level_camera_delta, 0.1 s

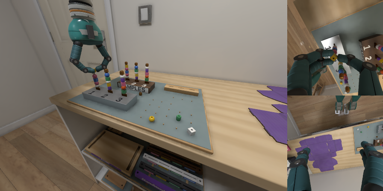R 292 -195 35, 0 100 0, -83 0 56, 126, tips 0 -75 146, 12 74 147, -12 74 147. L -172 91 335, -3 100 -2, 74 4 67, 7, tips 0 13 129, 12 -11 130, -12 -10 130. Base. Head 34 29. Camera 193, 0 48 88, 100 0 0

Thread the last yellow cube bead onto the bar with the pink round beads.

R500500500i500500500m500500500 L500505502500467499498t500499499i500502499m500501501
